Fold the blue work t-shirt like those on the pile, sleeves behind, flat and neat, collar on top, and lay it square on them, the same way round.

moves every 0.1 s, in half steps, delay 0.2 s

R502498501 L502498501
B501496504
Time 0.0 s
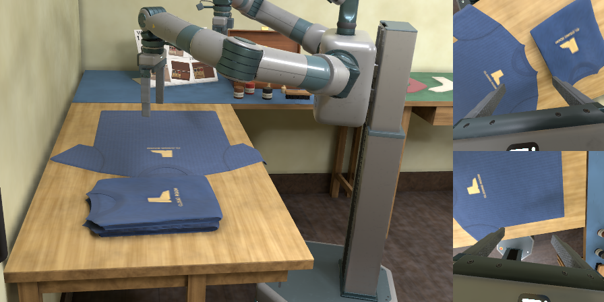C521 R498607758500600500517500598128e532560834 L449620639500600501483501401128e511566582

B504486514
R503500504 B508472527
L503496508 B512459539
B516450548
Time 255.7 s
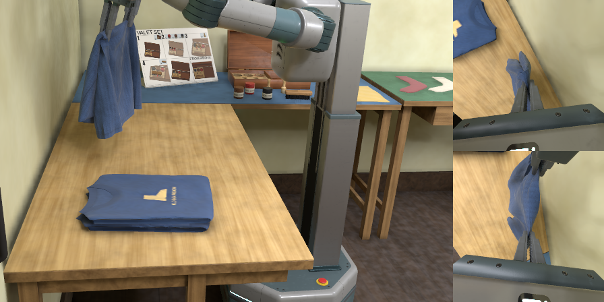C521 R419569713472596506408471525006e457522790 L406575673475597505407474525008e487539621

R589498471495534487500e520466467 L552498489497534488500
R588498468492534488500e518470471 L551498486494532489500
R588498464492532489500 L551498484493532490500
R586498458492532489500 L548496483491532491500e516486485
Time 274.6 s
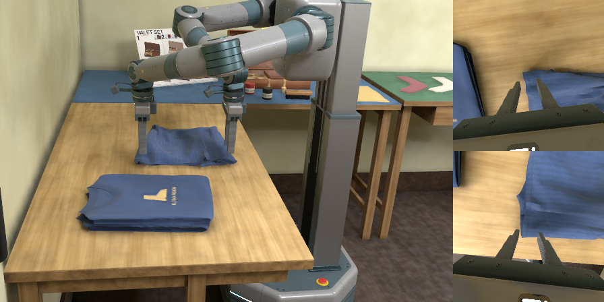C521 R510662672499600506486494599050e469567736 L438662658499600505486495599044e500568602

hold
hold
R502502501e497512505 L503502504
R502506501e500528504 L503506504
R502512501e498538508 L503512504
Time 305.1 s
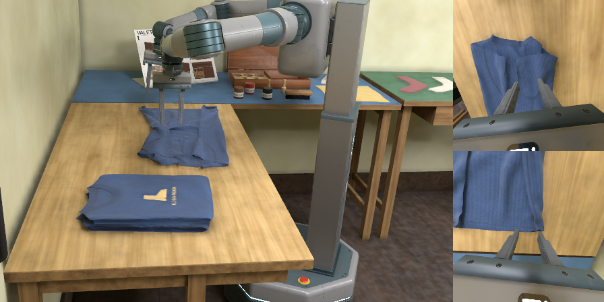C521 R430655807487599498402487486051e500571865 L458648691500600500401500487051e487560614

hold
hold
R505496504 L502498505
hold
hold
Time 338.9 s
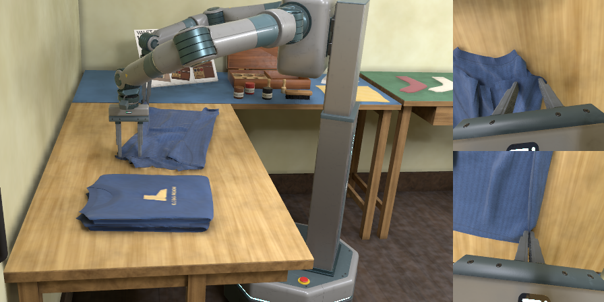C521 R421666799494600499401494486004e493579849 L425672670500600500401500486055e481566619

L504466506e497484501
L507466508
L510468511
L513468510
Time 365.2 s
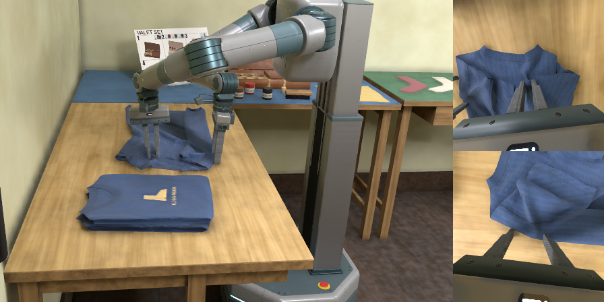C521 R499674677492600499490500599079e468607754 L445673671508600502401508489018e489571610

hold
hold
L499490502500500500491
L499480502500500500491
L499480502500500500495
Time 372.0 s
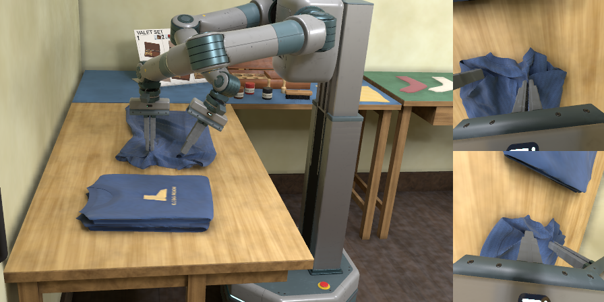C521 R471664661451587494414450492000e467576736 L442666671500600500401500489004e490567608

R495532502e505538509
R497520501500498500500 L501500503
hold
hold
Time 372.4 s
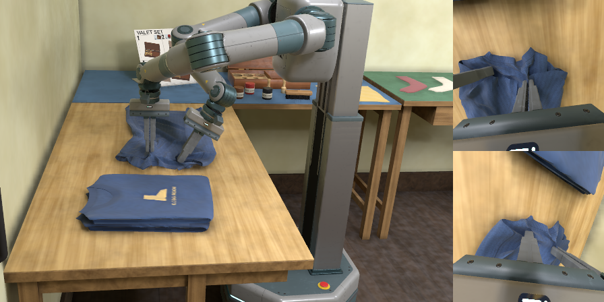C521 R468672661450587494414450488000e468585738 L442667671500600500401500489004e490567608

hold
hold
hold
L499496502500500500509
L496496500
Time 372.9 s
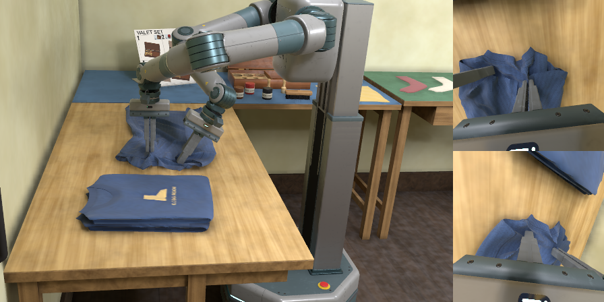C521 R468673661450586493414450488000e468585738 L442667671500600500401500489004e490567609

L493494501500500500509
L488492501
L486490502
L483488503
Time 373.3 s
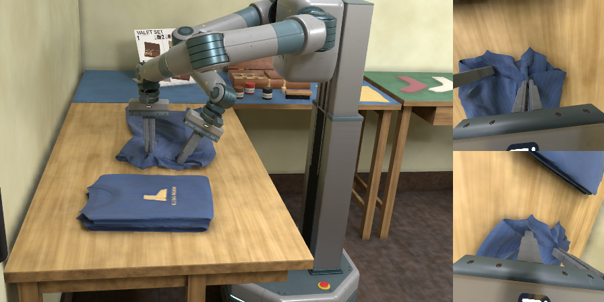C521 R468673661450586493414450488000e468585738 L441667671500600500401500490006e490567609

L481488502
L479488501
L479488501499500502500
L479488501499500502509
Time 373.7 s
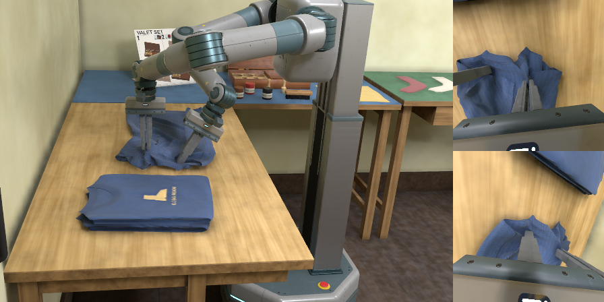C521 R468673661450586493414450488000e468585738 L438665671500600500401501489006e489567610

L479488501
L479488501
L479488503499500502509
L479488503500500500497
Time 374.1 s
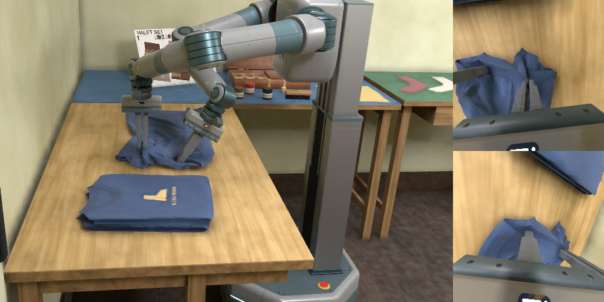C521 R468672661450586493414450488000e468585738 L435664671500600500401500489006e488566611

L479488501
L479488501
L482490501
L486490502
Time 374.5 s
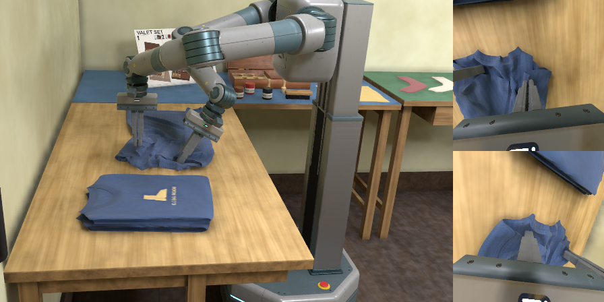C521 R468672661450586493414450488000e468585738 L431662671500600500401500489004e487566613

L488492501499500502509
L492494503
L495496502
L499496502500500500509
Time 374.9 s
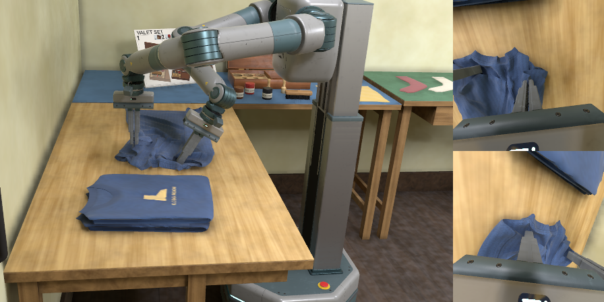C521 R468672661450586493414450488000e468585738 L429661671500600500401500489005e486565614

hold
hold
hold
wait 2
L501492503500500500505
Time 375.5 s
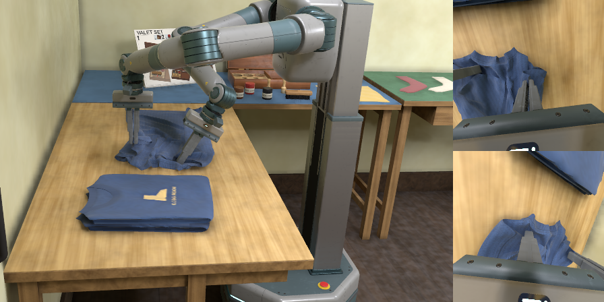C521 R468672661450586493414450488000e468585738 L428660671500600500401500489005e486565614

L501486503
R503504504 L499474502
L497466501e496476505
R505504503499500497500 L495454502e496474505
R507504503 L489448504e495472506
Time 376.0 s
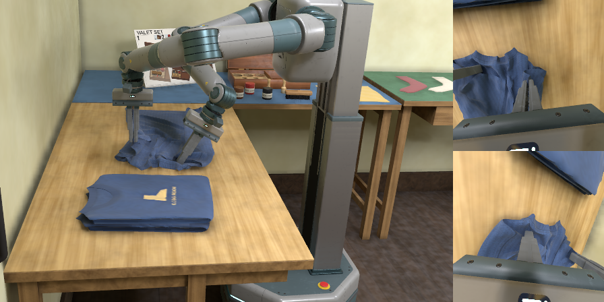C521 R468672661450586493414450488000e468585738 L428658671500600500401500489004e486564614

R512504503500500496500 L487444505
R515504505 L482444505
R522504504502500492500 L476444504499500502500
R531504505501500487500 L471448506
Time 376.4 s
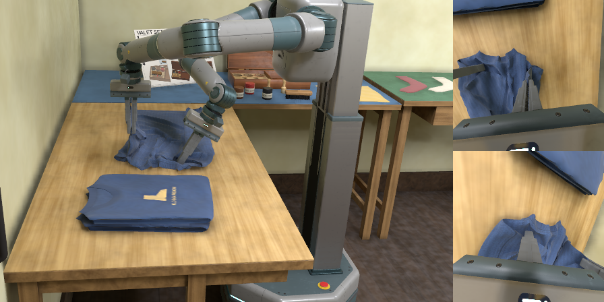C521 R469673661451587493414450488000e468585738 L426650671500600500401500489004e485560614

R541504506501500483500 L464452505498500504500
R551504508502500481500 L459458507499500506500
R558504509503500479500 L455464508498500508500
R561504511504500478500 L450474508498500508500
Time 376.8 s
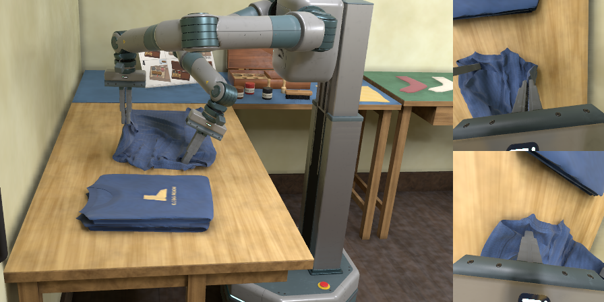C521 R473673662456590494411456487000e468586738 L421642671499600500401499489004e484556616

R556504508503502479500 L448490507498500510500e484498530
R551504508501502483500 L446506506498500510500
R543504507500500485500 L448520507498500510500
R537504506501500487500 L452530504500500509500
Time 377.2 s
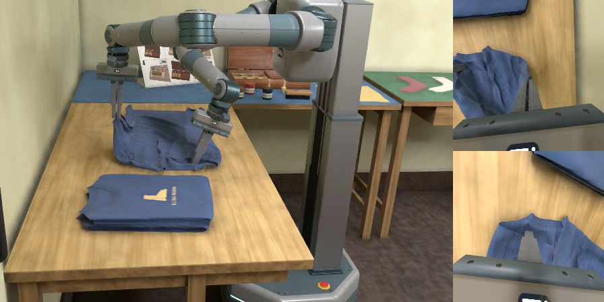C521 R481673663466594496407465487000e468588739 L413639672494600499401494490004e482554620

R532504506501500487500 L455536506500500509500
R531504505501500487500 L459540503498500508500
R529504505501500489500 L461542504498500508500
R526504506501500489500 L464544505498500508500
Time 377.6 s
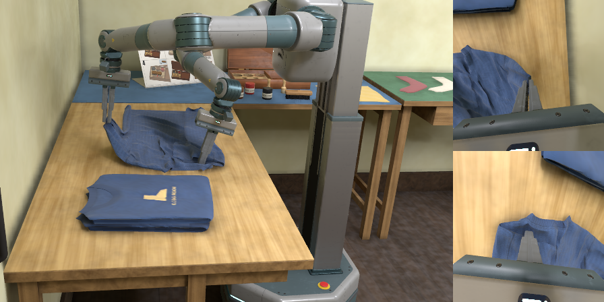C521 R487673663472596496405472487000e468589739 L405644673490599499401490489004e479557625

R524504505501500489500 L464544505498500508500
R523504506 L467544505498500508500
R522504506501500494500 L468546503498500508500
R522504506501500494500 L470546504498500508500e490532531
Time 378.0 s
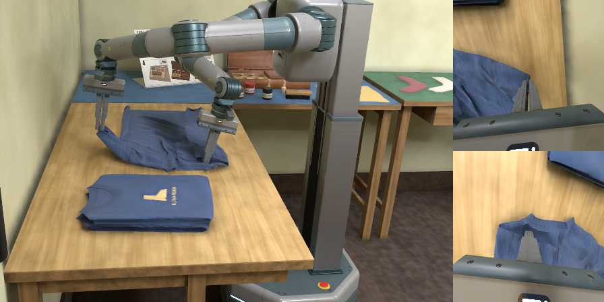C521 R490673664477597497404477486000e468590740 L399651673486599498402486490004e477563629

R520504505501500494500 L472548503498500508500e490534531
R518504504501500494500 L474548503e491532533
R515504505501502494500 L479546501499500506500e491536529
R512504503 L483542503499500506500
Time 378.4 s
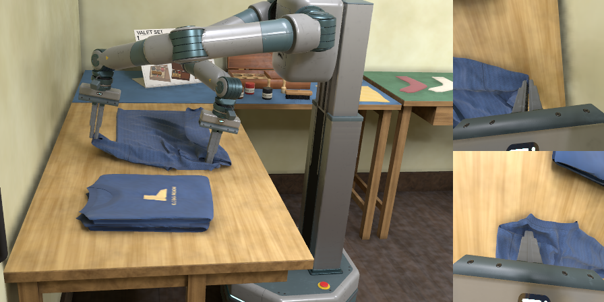C521 R492673664480598497403479486000e468591740 L393659673483598497402482490005e476568633

R510504502500500496500 L488532503499500506500
L492524503
L495512502500500504500
L497504501
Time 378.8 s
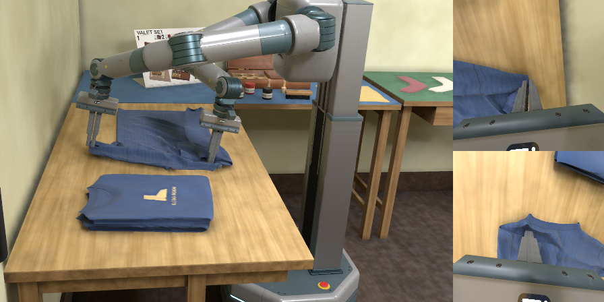C521 R494673664482598498403481486000e468591740 L391666674480598497403480490005e475572637

hold
hold
hold
R502498501
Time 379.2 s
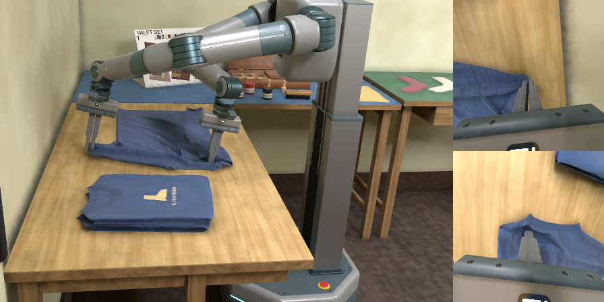C521 R494673664482598498403482486000e468591740 L390668673479598497403479490005e475574637

R498492499
R495480496499502497500
R492468494499502497510e491474500
R492454494500500496507e491472500
R495446496501500494500e488464501
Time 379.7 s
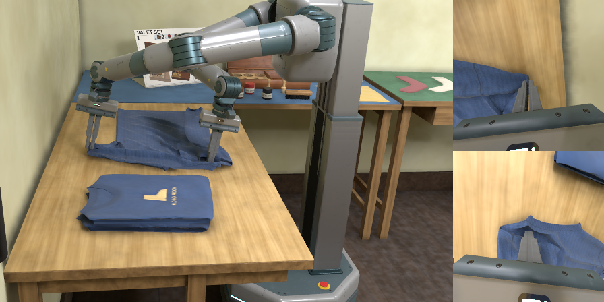C521 R493673664483598498403482486000e468591740 L390668673479598497403479490004e475574637

R499440497502500492505e489470504
R496440500502500492516e489470506
R488444503501500489500
R476452509501500487508
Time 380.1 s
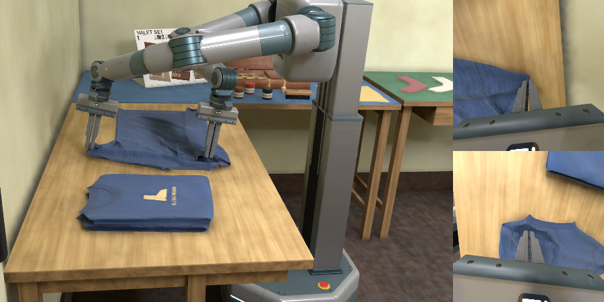C521 R492665663486599498402485486008e467586740 L390668673479598497403479490004e475574637

R466464517501500487500
R457474522501500489506
R452484526502500492500
R450488527502500492505
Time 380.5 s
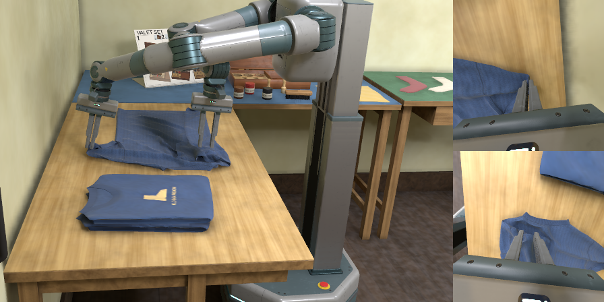C521 R489657663492600499401492486028e464582743 L390668673479598497403479490004e475574637

R449492529501500494500
R449494529501500494503
R454494527
R458496524502500496500
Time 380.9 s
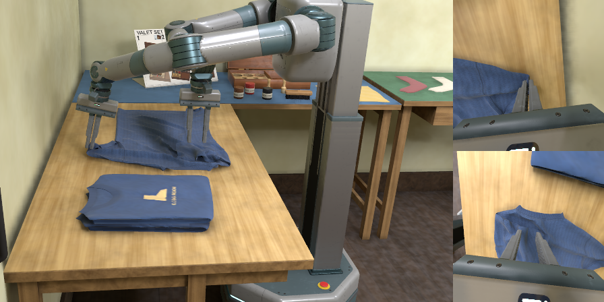C521 R481655667497600500401497486039e461581749 L390668673479598497403479490004e475574637

R468496521
R475498517501500498500
hold
R493498506498500499503
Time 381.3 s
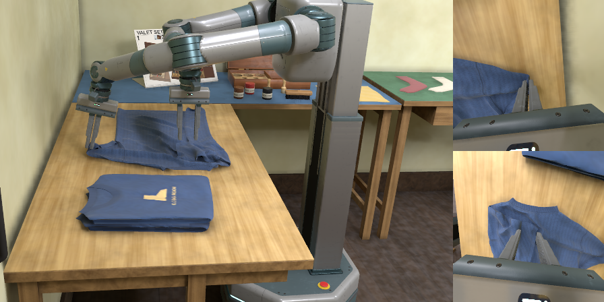C521 R473655671499600500401499486042e459581754 L390668673479598497403479490004e475574637

hold
hold
hold
hold
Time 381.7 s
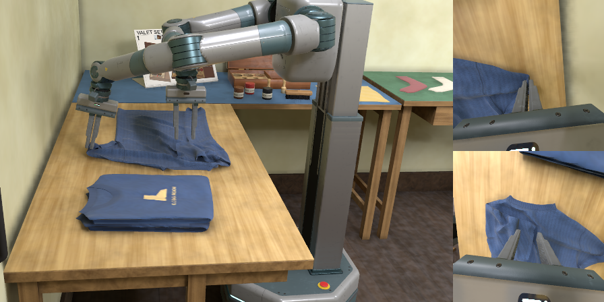C521 R471654672500600500401500486045e458581756 L390668673479598497403479490004e475574637

hold
R500504504
R497508505
R497516507
R494522508
R492530507
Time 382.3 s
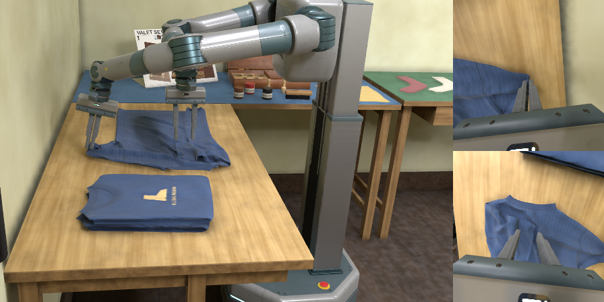C521 R471655672500600500401500486045e458581756 L390668673479598497403479490004e475574637

R492536507
R492540507
R495542506
R496544505e505520498
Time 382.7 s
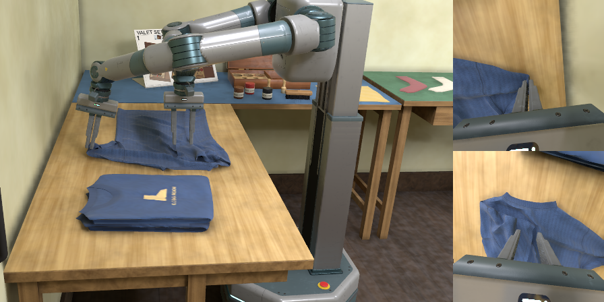C521 R470661673500600500401500486045e458584757 L390668673479598497403479490004e475574637

R498544504
R501540503
R503534504
R501526503
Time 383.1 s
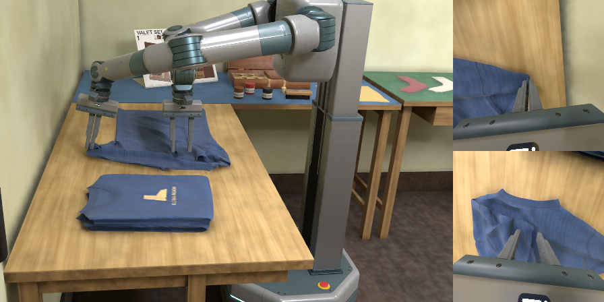C521 R469668674500600500401500486045e459587757 L390668673479598497403479490004e475574637

R501520503
hold
hold
hold
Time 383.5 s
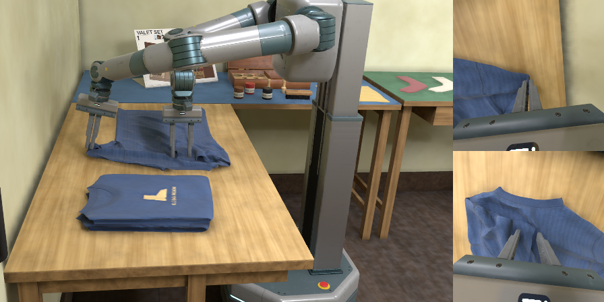C521 R469672674500600500401500486045e460590757 L390668673479598497403479490004e475574637

hold
R507498503500500500495
R514498504
R516498503500500500495
R518498504
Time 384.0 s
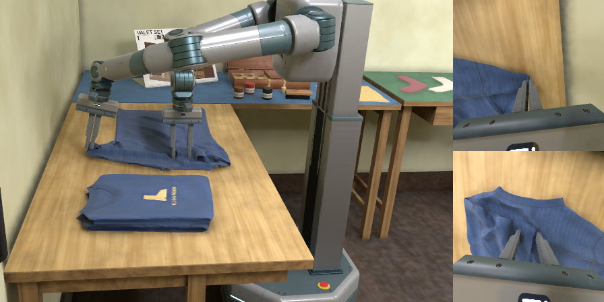C521 R469673674500600500401500486040e460591757 L390668673479598497403479490004e475574637

R518498504500500500495
R520498505
R514498504500500500495
hold
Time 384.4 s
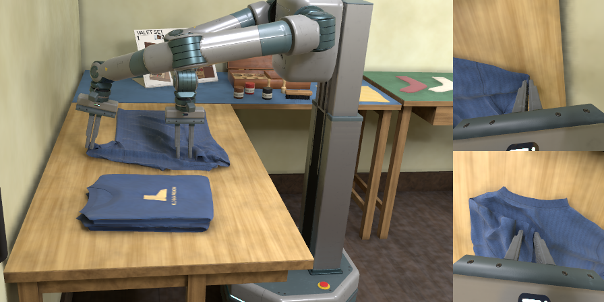C521 R471673674500600500401500486030e460591757 L390668673479598497403479490004e475574637

R504498502500500500495
hold
R502498501500500500495
hold
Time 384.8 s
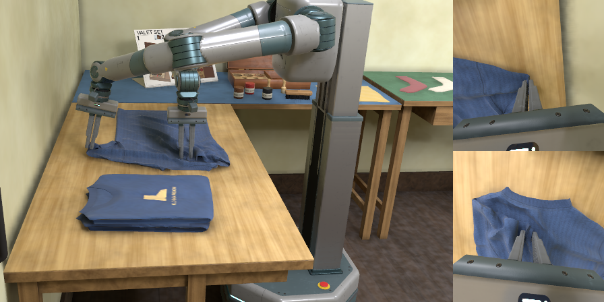C521 R473673674500600500401500486020e460591757 L390668673479598497403479490004e475574637

R501498503500500500497
hold
R503500504500500500496
R505500503
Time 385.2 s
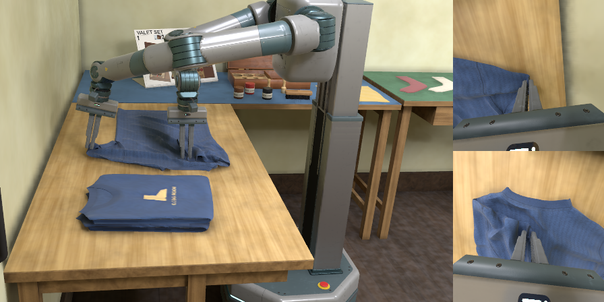C521 R473673674500600500401500486013e460591757 L390668673479598497403479490004e475574637

R507498503500500500497
hold
hold
hold
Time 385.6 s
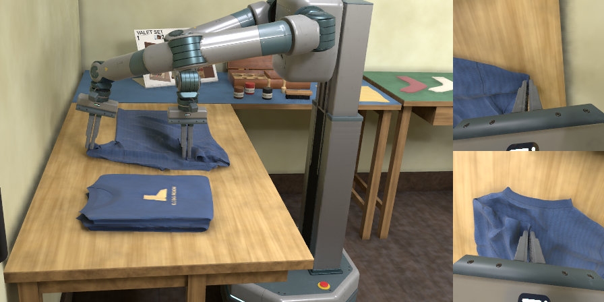C521 R473673674500600500401500486005e460591757 L390668673479598497403479490004e475574637

R504500502499500502497
R504498502
R503494504
R501488503500500500505
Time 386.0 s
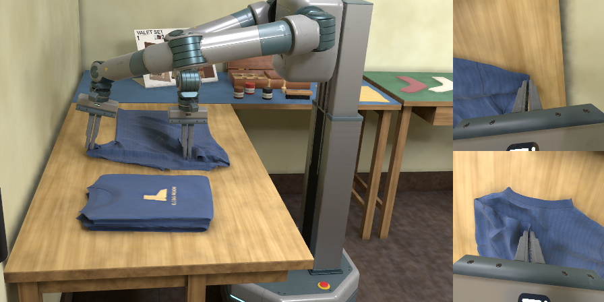C521 R474673674500600500401500486004e460591757 L390668673479598497403479490004e475574637

R501480503
R503472504
R502464505
R504460506
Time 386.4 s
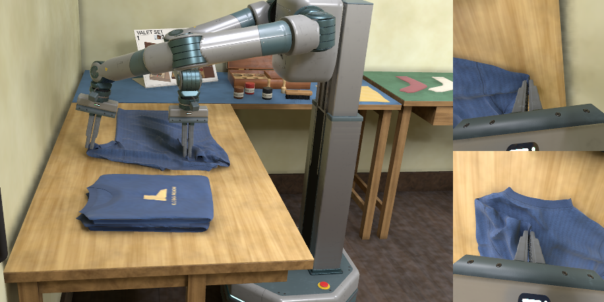C521 R474672675500600500401500486005e460591757 L390668673479598497403479490004e475574637

R504460506
R504464506
R503472504
R503478504
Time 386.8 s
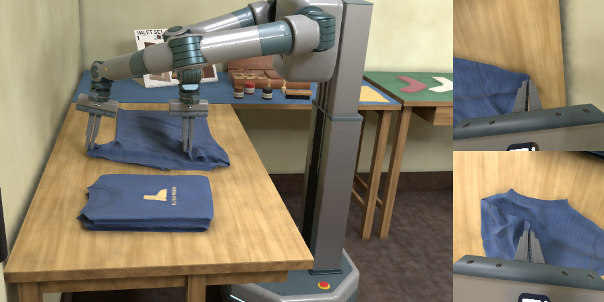C521 R474666675500600500401500486005e459588758 L390668673479598497403479490004e475574637

hold
hold
hold
hold
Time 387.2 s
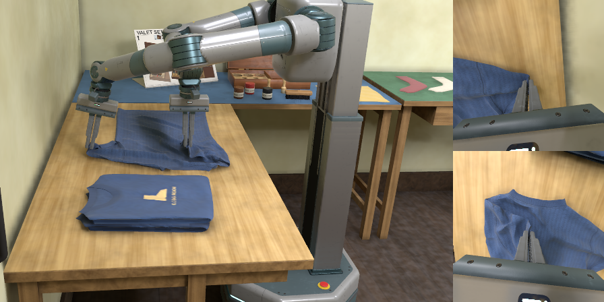C521 R474662676500600500401500486005e458586758 L390668673479598497403479490004e475574637

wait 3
R505492504
R510486507
R516476512500502500500
R522468515
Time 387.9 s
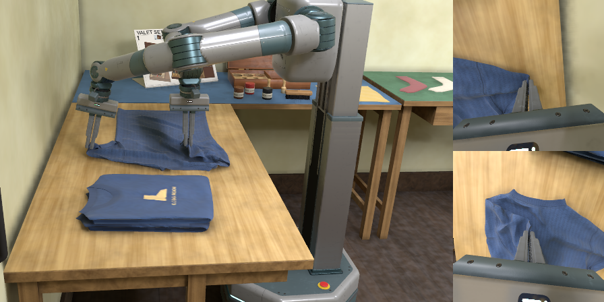C521 R474662676500600500401500486005e458585758 L390668673479598497403479490004e475574637

R526458519
R529452522500502500500e490472511
R530446525500504500500
R528442524
